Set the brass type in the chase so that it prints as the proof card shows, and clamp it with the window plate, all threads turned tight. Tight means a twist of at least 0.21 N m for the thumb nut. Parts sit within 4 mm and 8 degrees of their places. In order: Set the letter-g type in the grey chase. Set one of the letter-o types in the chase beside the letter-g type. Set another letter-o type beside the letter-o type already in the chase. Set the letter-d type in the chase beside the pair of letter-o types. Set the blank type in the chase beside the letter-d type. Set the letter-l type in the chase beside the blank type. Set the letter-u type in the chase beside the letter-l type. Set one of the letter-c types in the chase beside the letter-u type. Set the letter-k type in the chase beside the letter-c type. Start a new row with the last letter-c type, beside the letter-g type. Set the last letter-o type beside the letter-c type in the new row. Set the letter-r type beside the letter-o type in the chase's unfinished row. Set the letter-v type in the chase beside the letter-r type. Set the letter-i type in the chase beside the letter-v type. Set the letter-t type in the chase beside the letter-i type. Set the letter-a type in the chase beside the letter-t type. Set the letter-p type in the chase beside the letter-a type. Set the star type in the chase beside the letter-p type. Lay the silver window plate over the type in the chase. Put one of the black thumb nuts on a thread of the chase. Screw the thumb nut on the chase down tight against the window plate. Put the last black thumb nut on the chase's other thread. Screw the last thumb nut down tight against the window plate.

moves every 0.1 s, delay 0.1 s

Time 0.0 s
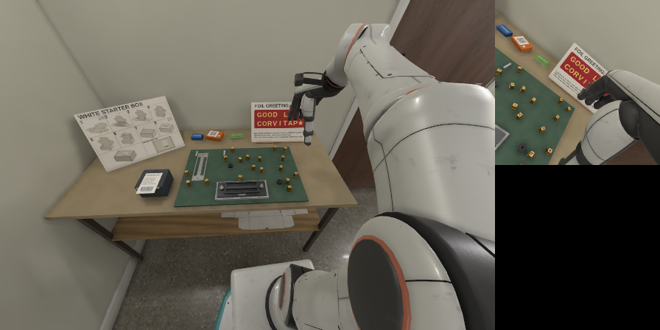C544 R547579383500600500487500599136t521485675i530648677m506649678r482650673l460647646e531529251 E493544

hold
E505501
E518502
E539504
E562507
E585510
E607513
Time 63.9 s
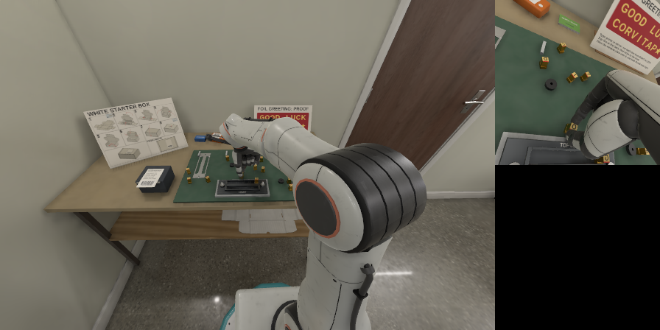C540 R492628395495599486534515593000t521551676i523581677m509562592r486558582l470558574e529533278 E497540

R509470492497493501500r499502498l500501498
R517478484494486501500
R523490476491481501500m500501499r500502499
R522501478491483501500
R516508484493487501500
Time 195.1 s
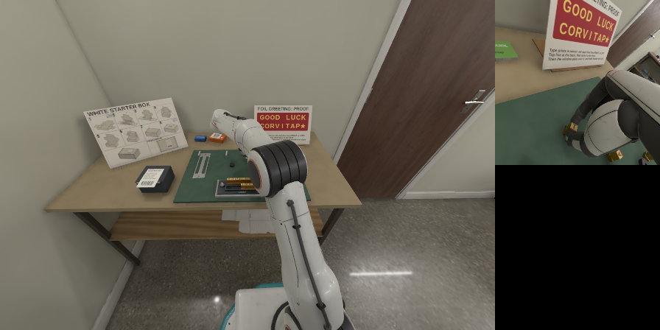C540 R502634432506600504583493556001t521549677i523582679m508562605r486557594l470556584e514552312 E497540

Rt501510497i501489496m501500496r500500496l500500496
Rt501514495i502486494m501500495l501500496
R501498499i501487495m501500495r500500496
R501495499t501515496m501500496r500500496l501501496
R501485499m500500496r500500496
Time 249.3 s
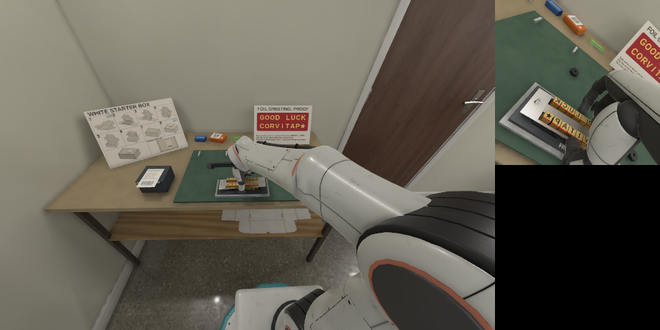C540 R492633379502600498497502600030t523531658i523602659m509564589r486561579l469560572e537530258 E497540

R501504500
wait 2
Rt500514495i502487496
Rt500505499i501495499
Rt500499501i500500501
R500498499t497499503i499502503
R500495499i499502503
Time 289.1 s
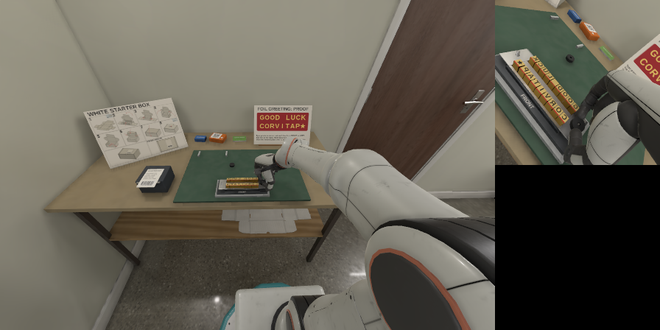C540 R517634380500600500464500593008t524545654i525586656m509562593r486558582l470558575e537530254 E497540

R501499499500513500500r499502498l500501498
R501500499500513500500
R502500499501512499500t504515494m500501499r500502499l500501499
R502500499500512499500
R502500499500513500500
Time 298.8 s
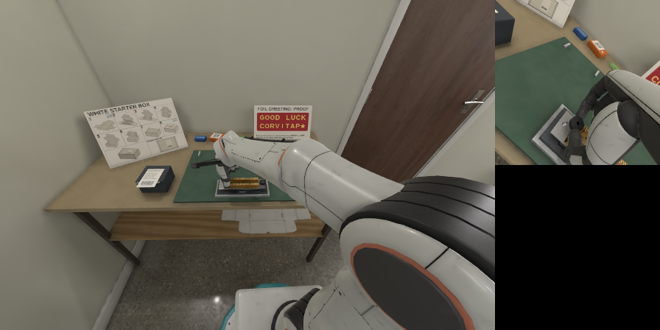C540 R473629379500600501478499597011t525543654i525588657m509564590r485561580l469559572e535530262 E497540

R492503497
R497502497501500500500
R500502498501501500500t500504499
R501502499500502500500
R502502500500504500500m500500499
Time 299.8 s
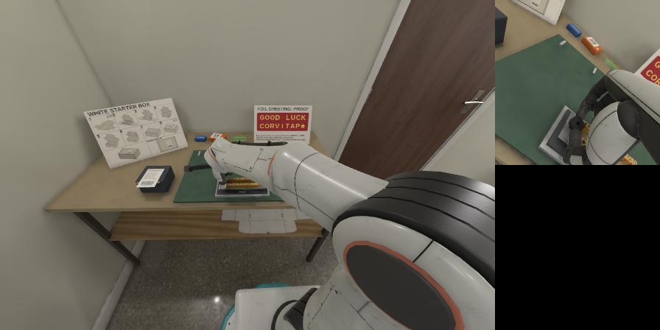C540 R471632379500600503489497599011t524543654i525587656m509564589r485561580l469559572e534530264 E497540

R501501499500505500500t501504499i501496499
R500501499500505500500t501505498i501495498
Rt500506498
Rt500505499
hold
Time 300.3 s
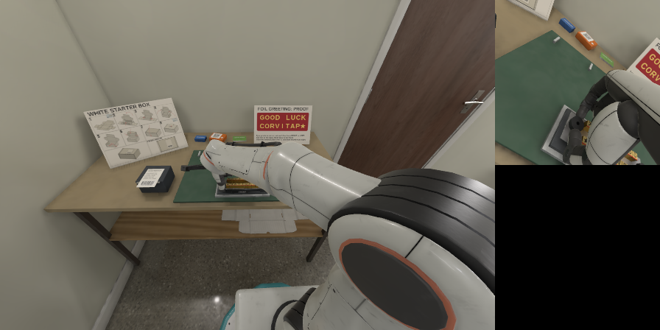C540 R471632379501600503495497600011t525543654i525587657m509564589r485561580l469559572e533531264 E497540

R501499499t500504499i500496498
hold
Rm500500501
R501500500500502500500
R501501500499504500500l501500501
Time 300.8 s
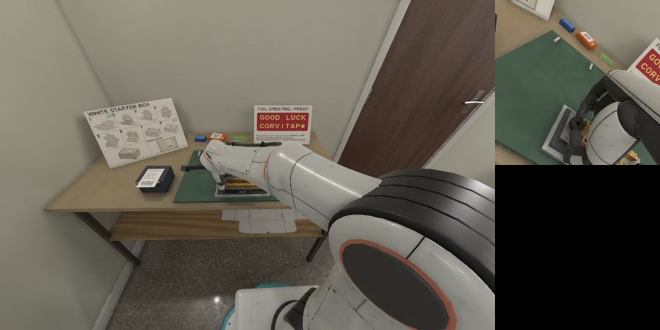C540 R471632379501600502496498600011t524543654i525587657m509564590r485561580l469559572e533531265 E497540

R501502500498507500500
R501502499499510500500
R501501499500512500500
R501500499500513499500t501505498i501495498
R501500499500510500500t500503499i500498499
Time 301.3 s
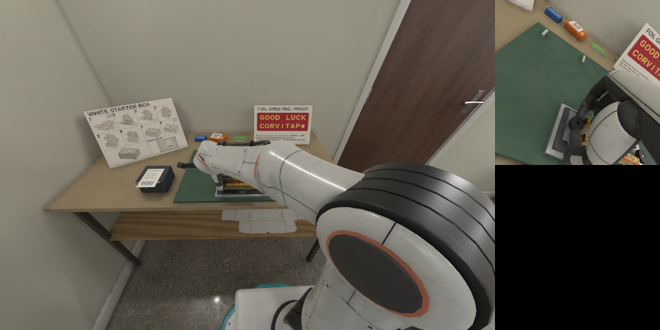C540 R471633378501600501515499599011t524543654i525587656m509564590r485561580l469559573e530531267 E497540

R501500500t501500500i500501500l500500501
Rt500499500l500500501
Rt501498500i500502500l501500500
Rt500498500i500503500l501500500
Rt500497500i499503500
Rt499492501i499509500m500499506r501497504l501498503
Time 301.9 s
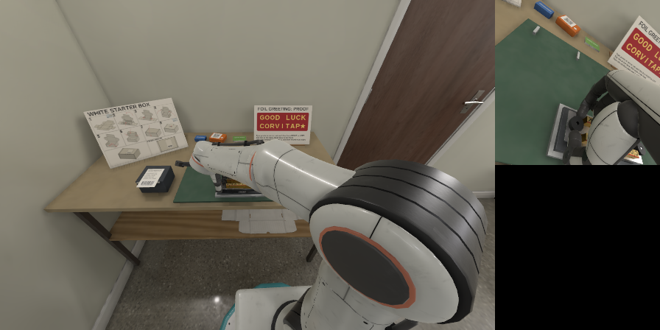C540 R471634378501600501519499598015t524541654i525590656m509564590r485561580l469559573e530531268 E497540

Ri499508500m500498510r500498504l500499505
Rt499496500m500498511r500498509l501497507
Rm500500508r500499507l500499505
Rt500501500m500500505r500500505
Rm500500503r500500503l501500502
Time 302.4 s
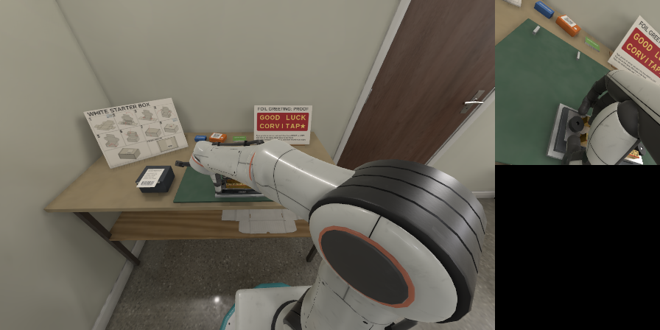C540 R471634378501600501519499598025t523534655i524599656m509562602r486558589l469556580e530531268 E497540

R501499500500497500500m500500502r500500503l501500502
R501498500500492500500l501500502
R501498500500488500500r500499502l501500502
R501498500500486500500
R503498499500488501500r500499501l500499501
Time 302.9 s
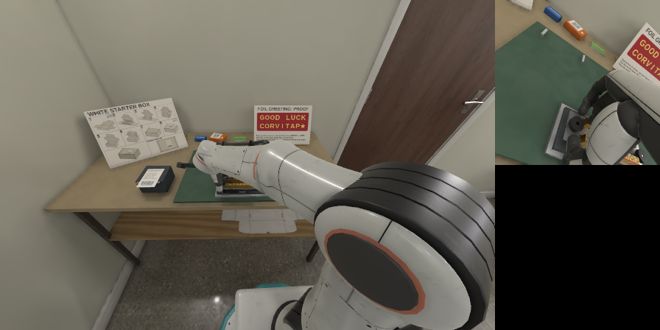C540 R471633379501600501506499600024t523535655i524599656m509562605r486558593l470556584e532531266 E497540

R508499497l500499501
R508500503499499501500
R503499514
R496499517
R487499510
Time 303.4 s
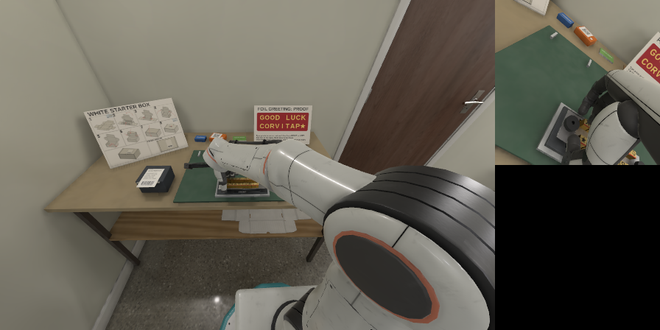C540 R473633382500600499497501600026t523533655i524599657m509562605r486557594l469555585e531531268 E497540

R481499507
R478499511t505505499
R483499505t506508497
R494500485t502510496
R510499475t501507498
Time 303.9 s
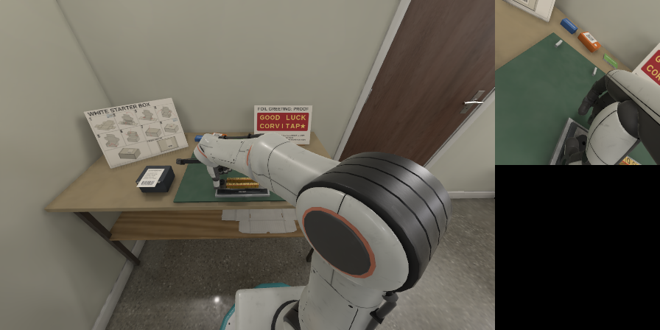C540 R465634383501600500497501600025t525534655i524599657m509562605r486557594l469555585e529531270 E497540

R527498484t499500500
R528499500t499498501
R514500515t499497501
R498500517
R487499510t499499500
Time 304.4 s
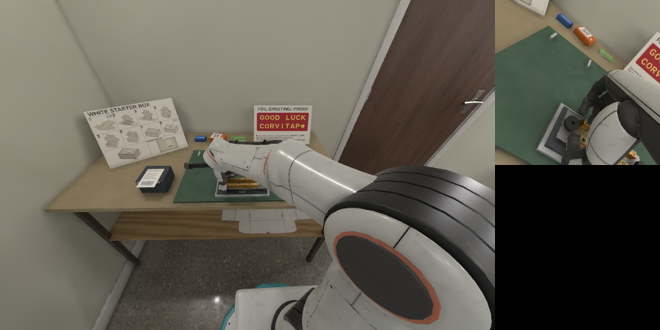C540 R473633381500600500497500600024t524535654i524599657m509562605r486557594l469555585e532531267 E497540

R481498507
R477499511t505505499
R482500506
R494500486t502509497
R510499475t501506498
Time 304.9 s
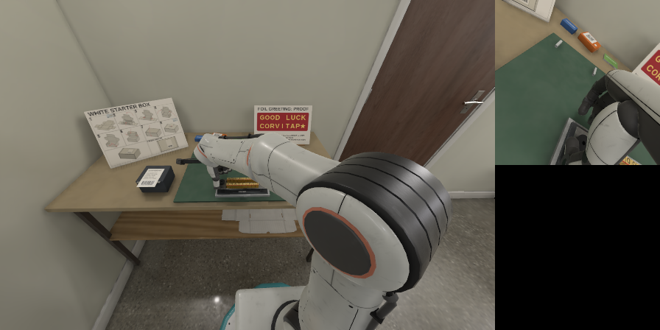C540 R465633385501600500497500600027t524532655i524599657m509562605r486557594l469555585e528532272 E497540

R527498483t499501500
R528500500t499498501
R514500514
R498500517t499498500
R486499511
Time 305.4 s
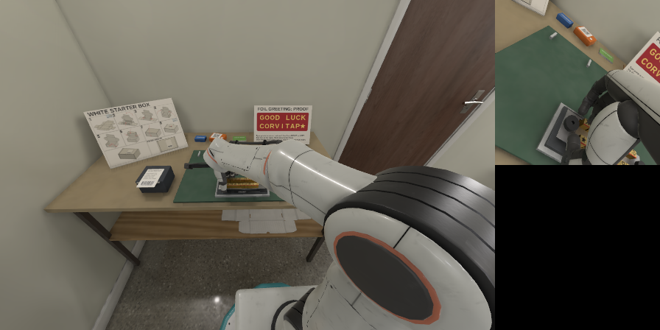C540 R473633382500600500498500600025t524534655i524599657m509562605r486557594l469555585e531531268 E497540

R481498507
R478499511t505505499
R482499506t506508498
R494500486t502509497
R511500475t501506498
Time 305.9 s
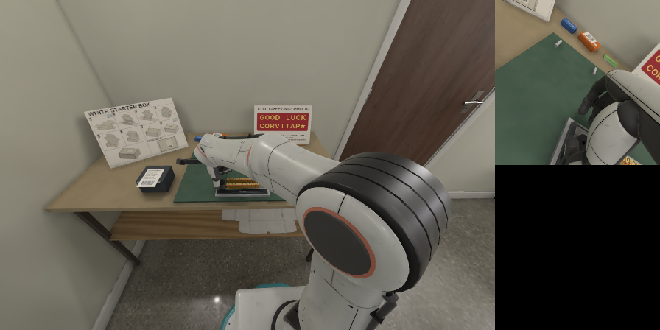C540 R465633384501600500497500600025t525534655i524599657m509562605r486557594l469555585e528531270 E497540

R527499483t499500500
R527499500t499498501
R514499515t499497501
R498499517t499498500
R486500510
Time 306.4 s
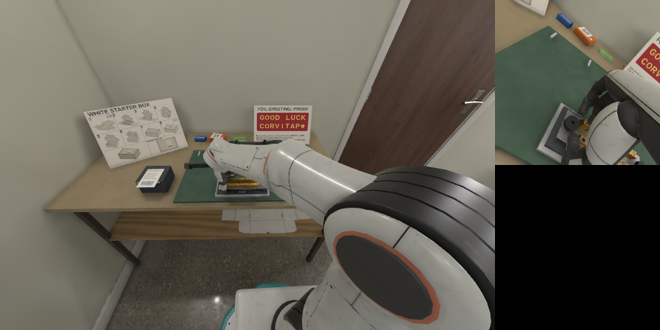C540 R473633382500600500498500600026t524533655i524599657m509562605r486557594l469555585e531531268 E497540

R481499507
R478499511t505505499
R482499506t506508498
R494500486t502509497
R510500475t501506498
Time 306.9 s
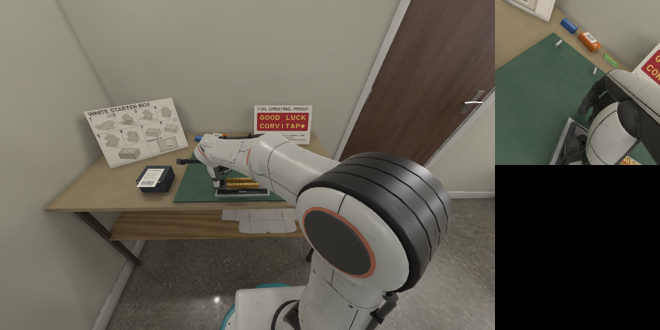C540 R465633384501600500497500600025t525534655i524599657m509562605r486557594l469555585e528531270 E497540

R527499483t499500500
R528499500t499498501
R514499514
R498499517t499498500
R487500510t499499500
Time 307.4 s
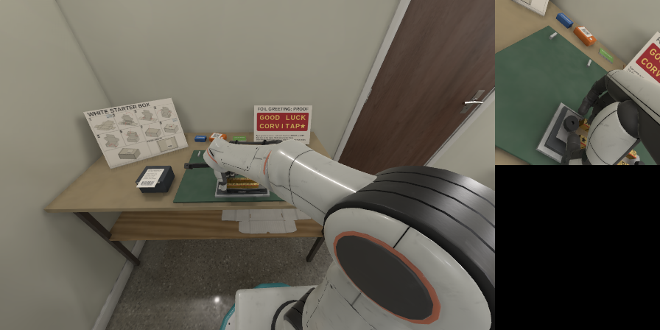C540 R473633382500600500498500600025t524534655i524599657m509562605r486557594l469555585e531531268 E497540

R481499507
R477499511t505505499
R482500505t506508498
R494500486t502509497
R511499475t500505498
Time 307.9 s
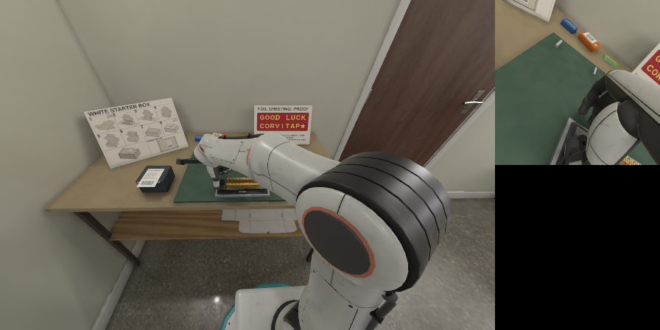C540 R465634383501600499497501600025t525534655i524599657m509562605r486557594l469555585e528531270 E497540

R527498483t499500500
R528500500t499498501
R514500515t499498501
R498500518
R486499510t499499500
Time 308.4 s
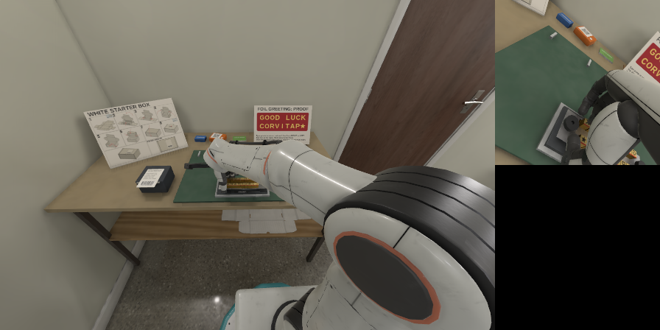C540 R473634382500600500498500600025t524534655i524599657m509562605r486557594l469555585e531531268 E497540

R481498507
R478499511t505505499
R482499505t506508498
R494500486t502510497
R511500475t500506498
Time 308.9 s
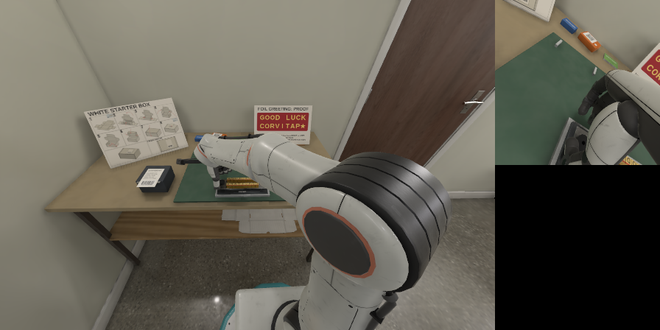C540 R465634384501600500497500600025t525534655i524599657m509562605r486557594l469555585e528531270 E497540

R527499483t499500500
R528499494t498498501
R515499499t499497501
hold
hold
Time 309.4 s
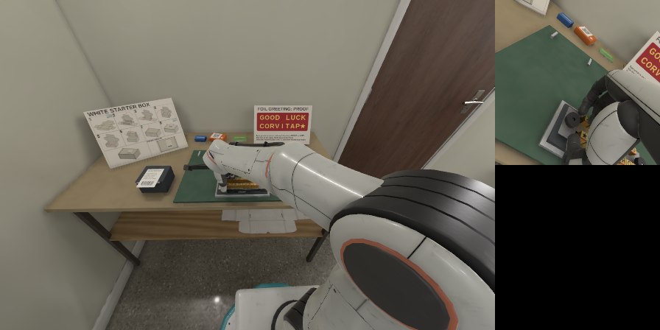C540 R474633378500600500498500600024t524535655i524599657m509562605r486557594l469555585e533530264 E497540

R499500510
R497500519
R491500515
R484499507
R479499509t503505499
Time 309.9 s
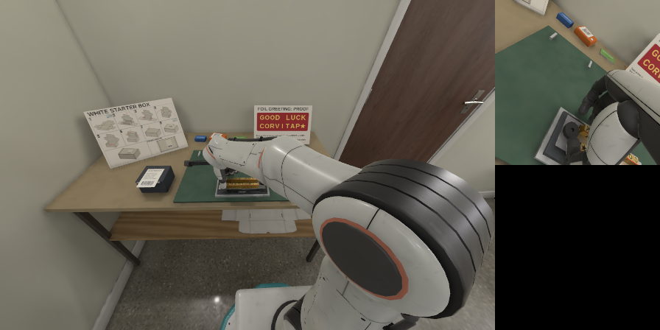C540 R471634383501600499497501600029t520530656i524599657m509562605r486557594l469555585e530531270 E497540

R479499511t505507498
R489500496t502509497
R502500477t500507497
R519499477t499501499
R530499491t499498501
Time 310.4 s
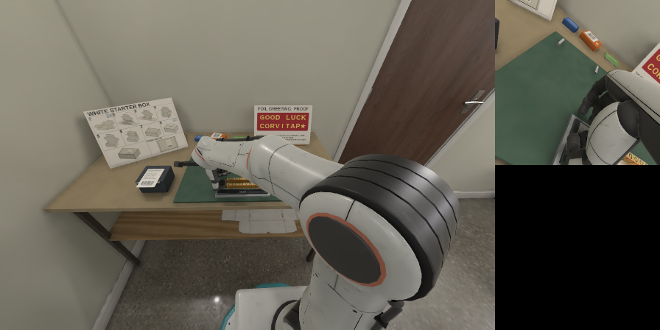C540 R465634380501600500498500600023t525536654i524599657m509562605r486557594l469555585e529531269 E497540

R522500508
R506499518
R491499514
R483499507
R479499509t503505499
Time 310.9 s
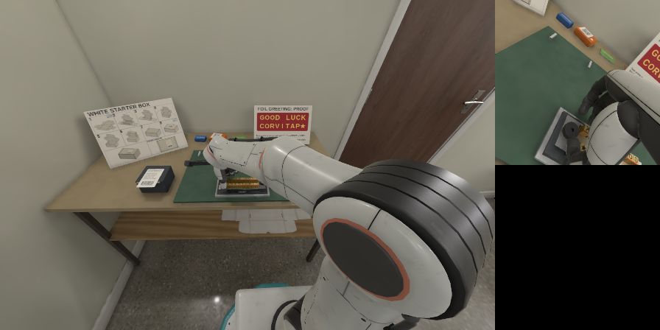C540 R471634383500600499497501600030t520529656i524599657m509562605r486557594l469555585e530531270 E497540

R479499511t505507498
R489500496t502509497
R502500476t500508497
R519499477t499501499
R529499491t499498500
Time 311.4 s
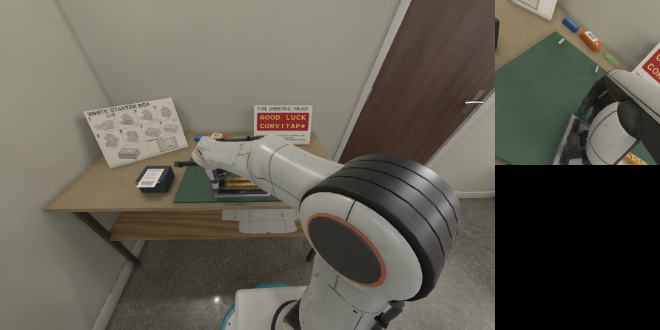C540 R465634380501600500498500600023t525536654i524599657m509562605r486557594l469555585e529531269 E497540

R522500508t499497501
R506499518
R491499515
R483499507
R479499509t504504499
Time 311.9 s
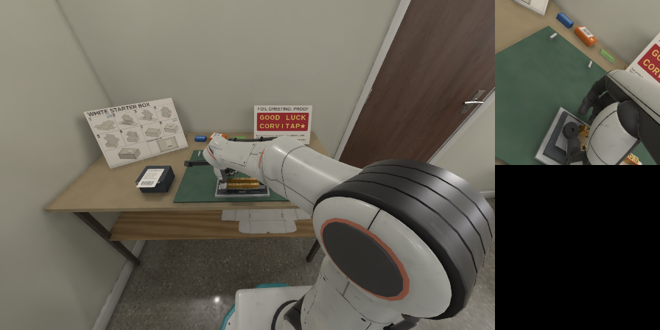C540 R472634383500600499497501600028t520531655i524599657m509562605r486557594l469555585e530531269 E497540

R479500511t506506498
R489500497t503509497
R502499477
R519499477t499501500
R529499490t498498501
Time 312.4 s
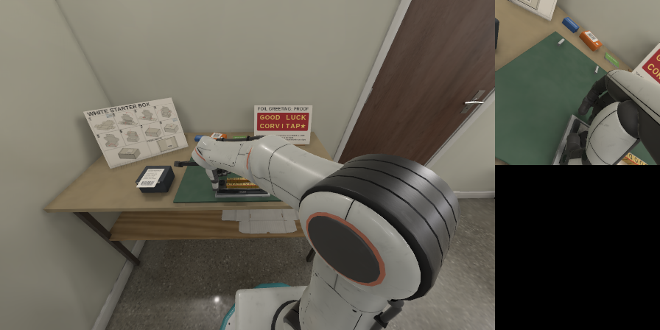C540 R465634380501600500498500600023t526536654i524599657m509562605r486557594l469555585e529531269 E497540

R522500507
R506499518
R491500515
R483499507
R479499509t504505499
